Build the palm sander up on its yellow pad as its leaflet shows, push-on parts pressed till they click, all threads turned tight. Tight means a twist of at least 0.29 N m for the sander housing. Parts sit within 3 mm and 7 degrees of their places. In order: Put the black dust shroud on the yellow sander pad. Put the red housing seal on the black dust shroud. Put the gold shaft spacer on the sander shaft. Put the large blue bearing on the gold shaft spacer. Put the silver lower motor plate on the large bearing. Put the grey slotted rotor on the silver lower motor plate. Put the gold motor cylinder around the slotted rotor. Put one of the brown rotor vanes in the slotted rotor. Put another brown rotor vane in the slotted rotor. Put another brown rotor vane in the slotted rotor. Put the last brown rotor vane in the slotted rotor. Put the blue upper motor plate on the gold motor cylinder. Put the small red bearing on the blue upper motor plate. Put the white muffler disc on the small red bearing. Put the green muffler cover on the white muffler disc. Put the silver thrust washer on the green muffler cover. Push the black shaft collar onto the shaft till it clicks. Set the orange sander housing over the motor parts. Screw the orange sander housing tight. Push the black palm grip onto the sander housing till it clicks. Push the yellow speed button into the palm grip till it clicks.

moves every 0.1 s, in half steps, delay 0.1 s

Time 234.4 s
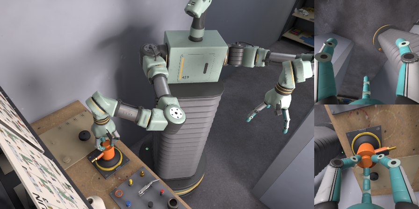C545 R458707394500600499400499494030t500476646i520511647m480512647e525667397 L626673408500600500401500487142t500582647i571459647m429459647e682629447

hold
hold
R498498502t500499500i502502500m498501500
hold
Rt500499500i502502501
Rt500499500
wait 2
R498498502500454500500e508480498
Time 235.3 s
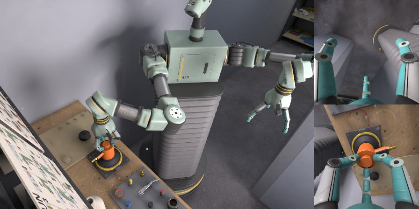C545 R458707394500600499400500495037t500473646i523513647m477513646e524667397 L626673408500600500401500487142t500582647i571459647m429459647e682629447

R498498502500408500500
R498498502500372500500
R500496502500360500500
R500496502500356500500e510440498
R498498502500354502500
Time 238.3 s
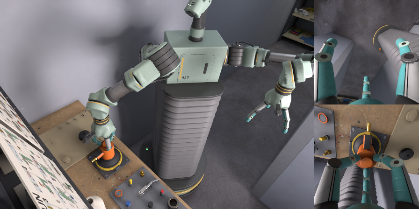C545 R457707394500600500454500589037t500473646i523514647m477513646e512605406 L626673408500600500401500487142t500582647i571459647m429459647e682630447

Rt500504500i496498500m503499500
Rt500511500i489494500m509495500
Rt500511501
Rt500503500i497498499m502498500
Rt500505496i495496495m507495495
Rt500511492i487491490m515490490
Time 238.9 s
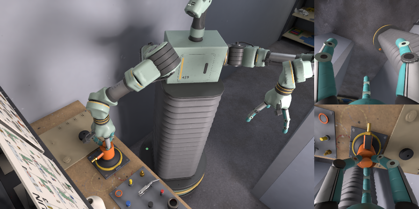C545 R458707394500600500454500589028t500478648i518511648m480512648e512605406 L626673408500600500401500487142t500582647i571459647m429459647e682630447

R498500502500508500500t500513493i485491491m516489491
R498498502498546500500t500512494m515490492
R498496502498590500500t500509496i490494495m511492494
R498496502500624500500t500510496i488494495m512490494
R498496502500638500500i489495495m510491494e541560478
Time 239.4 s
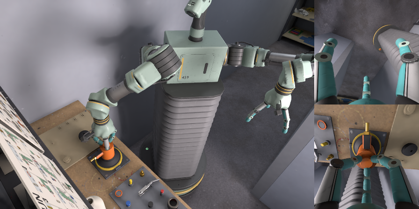C545 R458707394500600500481500598026t500479646i518509645m482512646e516610404 L626673408500600500401500487142t500582647i571459647m429459647e682630447

R498498502500644500500t500510496
R498496502500646500500m510490494
R498496502500646500500
R498496500500646500500e527562483
R498496500498646500500
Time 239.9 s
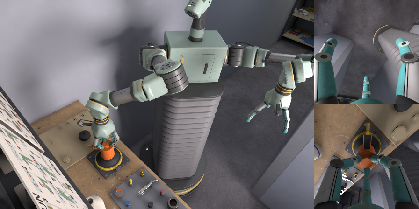C545 R458707394500600500573500568026t500479646i518510646m481512646e522623400 L626673408500600500401500487142t500582647i571459647m429459647e682630447

R498496500498646500500t500511495i487494494m513488493
R498496500498646500500t500513494i485493492m514487491
R498496500500646500500t500514493i483492491m516486490e512560490
R498496500500646500500
R498496500500646500500
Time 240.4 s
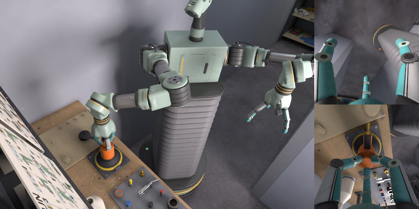C545 R458707394500600500596500473026t500479646i518510646m482512645e526635398 L626673408500600500401500487142t500582647i571459647m429459647e682630447

R496496501498648500500m515486490
R496496501498648500500
R496496501498646500500e503558495
R496496501498646498500
R496496503500646498500
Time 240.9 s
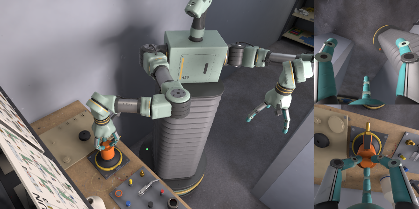C545 R458707394499600500526500404026t500479646i518510646m482511645e528647396 L626673408500600500401500487142t500582647i571459647m429459647e682630447

R496496503500648498500
R496496503500646500500
R496496503500646500500e496560501
R496496503500646500500m515485490
R496494503498644500500
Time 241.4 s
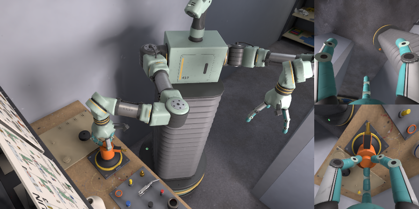C545 R458707394500600500431500427026t500479646i517510645m482511645e526659396 L626673408500600500401500487142t500582647i571459647m429459647e682629447

R497494505498624500500t500510496i489497496m509488494
R497494505498598500500t500508497i491497497m508492496
R499494504500560500500t500503499i497499499m503497499
R499496504500532500500t500499500i501500500m500501500
Rt500498500i502501500m499501500
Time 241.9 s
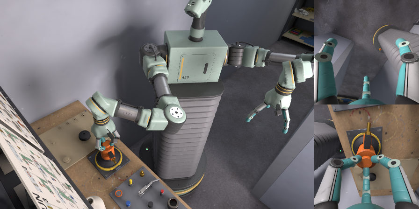C545 R458707394500600500400499491028t500477646i518510646m480511646e525667397 L626673408500600500401500487142t500582647i571459647m429459647e682629447

Rt500498499i502501499m498501499
hold
hold
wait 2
Rt500499501i502501501m499500501
Ri502502501m499501501
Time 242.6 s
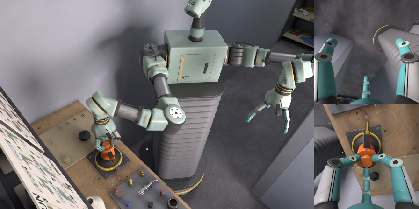C545 R458707394499600500400499495035t500474646i522512646m478513646e525667397 L626673408500600500401500487142t500582647i571459647m429459647e682629447

Rt500498501i503502501m499501501
Rm499501501
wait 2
R498498502500454500500
R498498502500408500500e507458497
R498498502500372500500
R498496500500360500500
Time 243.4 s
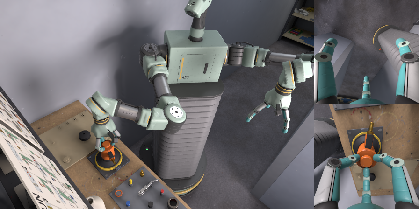C545 R458707394500600500406500466037t500473646i523513646m477513647e526662396 L626673408500600500401500487142t500582647i571459647m429459647e682630447

R498496502500356500500
R498496502500354500500
R500498502500354500500
R500498502500354502500e505438503
R498498500500354502500
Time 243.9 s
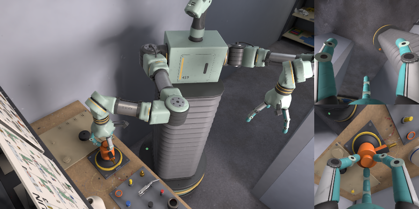C545 R458707394500600500479500402037t500473646i523513646m477513647e527650396 L626673408500600500401500487142t500582647i571459647m429459647e682630447

R498498500500352502500
R498498500500352500500
R498498502500354500500
R498498502500354500500
R498498502500354502500e496442509
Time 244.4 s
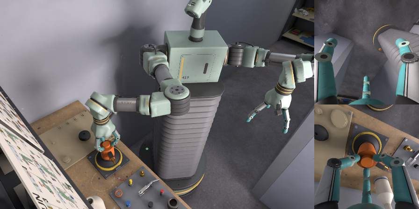C545 R457707394500600500573500432037t500473646i523513646m477513647e526638397 L626673408500600500401500487142t500582647i571459647m429459647e682630447

R498498502500354502500
R500496502500354500500
R500496502500354500500
R500498502500354500500
R498498502500354500500e480442514
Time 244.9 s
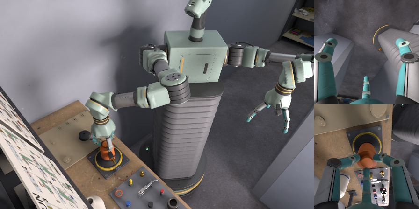C545 R458707394500600500596500528037t500473646i523513646m477513647e523625399 L626673408500600500401500487142t500582647i571459647m429459647e682630447

R498498502500354502500
R498498502500352500500
R498498502500352500500
R498498502500354500500e463440521
R500498502500358500500
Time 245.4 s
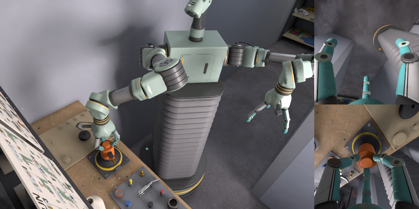C545 R457707394500600500526500597037t500473646i523513646m477513647e517613403 L626673408500600500401500487142t500582647i571459647m429459647e682630447

R500498502500378500500
R500496502500404500500
R498498502498440500500
hold
R498500502500488500500
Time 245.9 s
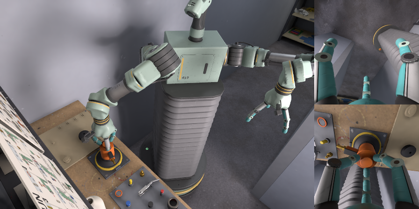C545 R458707394500600500456500590037t500473646i523513646m477513647e512605406 L626673408500600500401500487142t500582647i571459647m429459647e682630447

hold
hold
Rt500504500i497498500m504498500
Rt500512500i490495500m511494500
Ri490494500
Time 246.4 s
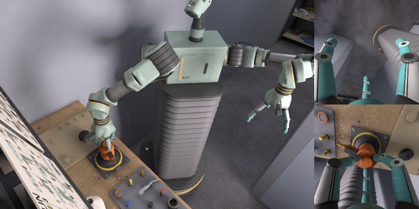C545 R458707394500600500453500588035t500475646i522513646m478513647e511605406 L626673408500600500401500487142t500582647i571459647m429459647e682630447

Rt500502499i498499499m503498498
Rt500506495i492495494m510494493
R498502502t500513492i484491489m517489488
R498500502498508500500t500515492i482490489m519488488
R498498502498546500500i484491491m518489490
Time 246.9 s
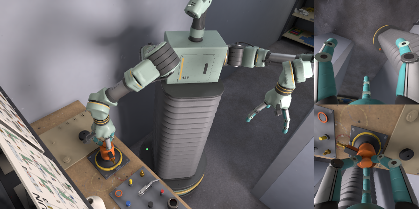C545 R458707394500600500453500588026t500478646i518510645m482511646e512605406 L626673408500600500401500487142t500582647i571459647m429459647e682630447

R498496502500590500500
R498496502500624500500
R498496500500640500500m517488490
R498496500500646500500
R498496500498646500500e535562479
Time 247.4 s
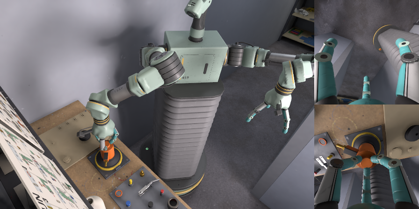C545 R458707394500600500520500598026t500479645i518510645m482511646e519615402 L626673408500600500401500487142t500582647i571459647m429459647e682630447

R498496502498646500500
R498496502498646500500
R498496500500648500500
R498496500500648500500
R498496500500648500500t500513494m516486490e516562489
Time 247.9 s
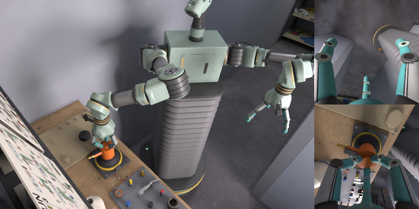C545 R458707394500600500594500533026t500479645i518510645m482512646e524628399 L626673408500600500401500487142t500582647i571459647m429459647e682630447

R498496502500646500500
R496496503498646500500
R496496503498646500500
R496496503498648500500
R496496503500648498500e505560493
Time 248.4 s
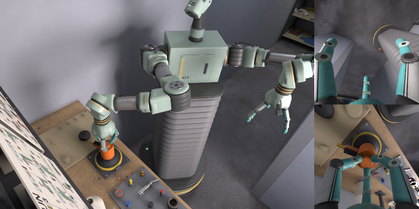C545 R458708394499600500577500437026t500479645i518510645m482511646e527640397 L626673408500600500401500487142t500582647i571459647m429459647e682630447

R496496503500648498500
R496496503500646498500
R496496503500646500500e499558496
R496496503500646500500
R496496503500648500500
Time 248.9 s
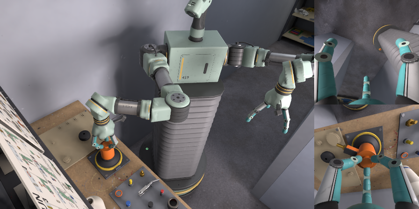C545 R458708394500600500485500401026t500479646i518509645m482511646e527652396 L626673408500600500401500487142t500582647i571459647m429459647e682630447

R496496503498648500500i483493491m515486490
R498496502498648500500
R498494502498644500500e488552502
R498494502500624498500
R498494502500598498500t500511495i487494494m512490493
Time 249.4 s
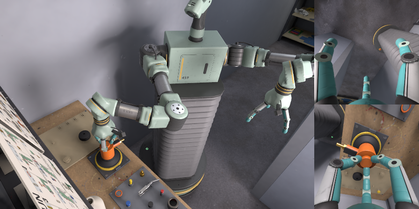C545 R458708394499600500408499461026t500478646i518510645m482510646e526664396 L626673408500600500401500487142t500582647i571459647m429459647e682630447

R498494502500560500500t500504498i496498498m504496498
Rt500499500i501500500m500501500
R499494504500512500500t500498500i502501500m498501500
Rt500498500i502501500m498501500
Ri501501500
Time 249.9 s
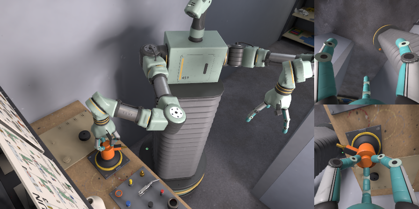C545 R458707394500600500400500495030t500476646i520510645m480512646e525666396 L626673408500600500401500487142t500582647i571459647m429459647e682630447

R498500502
hold
hold
Rt500499500i502501500m498501500
R498498502498492500500t500495500i505504501m495503500
R498498502500454500500t500487500i513508501m488507500
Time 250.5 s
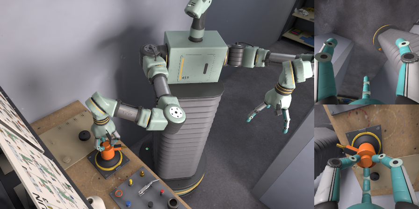C545 R457707394500600500400500495034t500474646i521511645m478512646e525666396 L626673408500600500401500487142t500582647i571459647m429459647e682630447

R500498502500410500500t500482501i517510501m484509501
R500498502500376500500
R500498502500360500500m492505500
R498496502500356500500e508440498
R498496502500354500500
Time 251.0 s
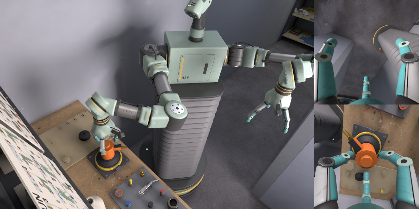C545 R458707394500600500426500433071t500456647i538522646m462522647e526658396 L626673408500600500401500487142t500582647i571459647m429459647e682630447

R498498500500354500500
R498498502500354500500
R498498502500354500500e505440503
R498498502500354500500
R500498502500354500500
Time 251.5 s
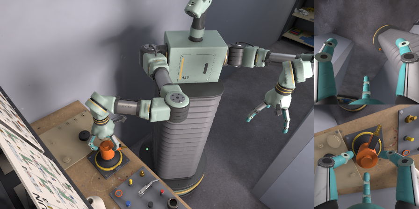C545 R458707394500600500519500402072t500456647i538522646m461522647e527645396 L626673408500600500401500487142t500582647i571459647m429459647e682630447

R500498502500354502500
R498498502500354502500
R498498502500354500500e491442508
R498496502500354500500
R498496500500354500500
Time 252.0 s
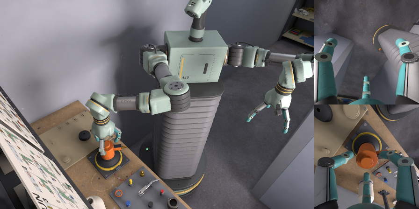C545 R458707394500600500594500466073t500456647i538522646m461522647e525633398 L626673408500600500401500487142t500582647i571459647m429459647e682630447

R498498502500354500500
R500498502500354500500e482440514
R500498502500354500500
R500498502500354500500
R498498502500354500500
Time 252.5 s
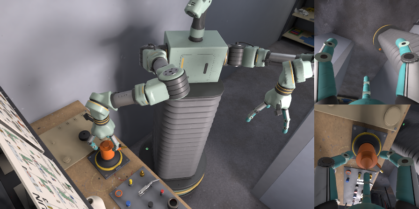C545 R458707394500600500578500563073t500456647i538522646m461522647e521620401 L626673408500600500401500487142t500582647i571459647m429459647e682630447

R498498502500354500500
R498498502500352500500
R498496500498356500500
R498496500498376500500e463448521
R500498502500404500500
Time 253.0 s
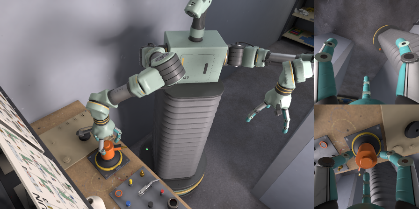C545 R457707394500600500487500599073t500456647i538522646m461522647e514609405 L626673408500600500401500487142t500582647i571459647m429459647e682630447

R500506502500440500500
R500514502
R498520502
R498522502
R498516502
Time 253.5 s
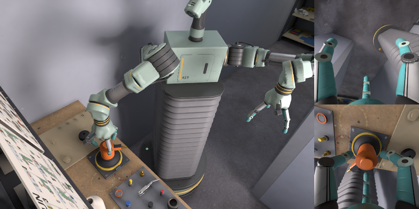C545 R458710394500600500454500589073t500456647i538522646m461522647e511607405 L626673408500600500401500487142t500582647i571459647m429459647e682630447

hold
hold
Rt500505500i496498500m504498500
Rt500512500i490494500m510494500
Rt500512500i490494500m510494500
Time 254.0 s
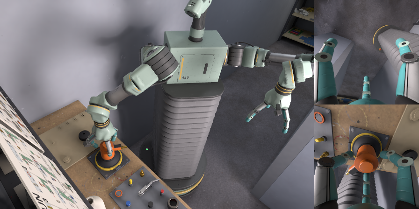C545 R457711394500600500454500589069t500458647i537521646m463522647e511608404 L626673408500600500401500487142t500582647i571459647m429459647e682630447

Rt500506500i491495500m510494500
Rt500500499m499500500
Rt500509497i492495497m509494497
Rt500517495i483490493m519489493
Rt500523492i475486488m527485488
R500498502500506500500i476487489
R498498502500544500500
